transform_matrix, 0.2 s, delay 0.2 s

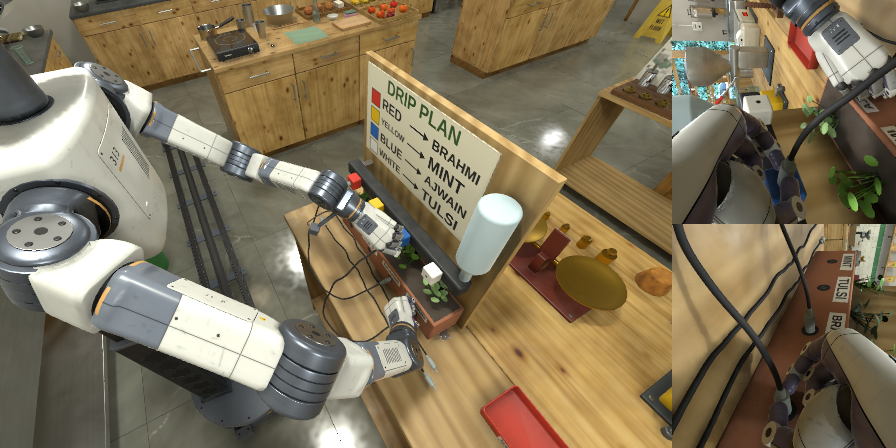R 619 -270 47, 72 12 -69, -17 99 0, 2, tips 21 34 107, 19 58 107, 6 45 63, -10 44 56, -22 42 51. L 610 -154 243, 71 6 -70, -9 100 0, 2, tips 21 -35 106, 18 -58 108, 6 -45 63, -10 -43 56, -22 -42 51. Base. Camera 342 -554 885, 18 61 -77, 94 -34 -5
right matrix: -0.677 -0.167 0.717 0.619 -0.112 0.986 0.124 -0.270 -0.728 0.004 -0.686 0.047; gripper: 0.002; thumb: 0.021 0.034 0.107; index: 0.019 0.058 0.107; middle: 0.006 0.045 0.063; ring: -0.010 0.044 0.056; little: -0.022 0.042 0.051
left matrix: -0.701 -0.090 0.707 0.610 -0.067 0.996 0.061 -0.154 -0.710 -0.005 -0.704 0.243; gripper: 0.002; thumb: 0.021 -0.035 0.106; index: 0.018 -0.058 0.108; middle: 0.006 -0.045 0.063; ring: -0.010 -0.043 0.056; little: -0.022 -0.042 0.051
base: 0.000 0.000 0.000

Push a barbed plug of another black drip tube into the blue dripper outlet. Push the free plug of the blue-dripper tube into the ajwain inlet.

right matrix: -0.675 -0.163 0.719 0.632 -0.109 0.987 0.120 -0.270 -0.729 0.003 -0.684 0.048; gripper: 0.000; thumb: 0.022 0.061 0.087; index: 0.025 0.032 0.087; ring: -0.010 0.044 0.055
left matrix: -0.702 -0.093 0.706 0.615 -0.068 0.996 0.063 -0.152 -0.708 -0.004 -0.706 0.241; gripper: 0.000; thumb: 0.022 -0.061 0.086; index: 0.024 -0.032 0.087; little: -0.021 -0.041 0.051
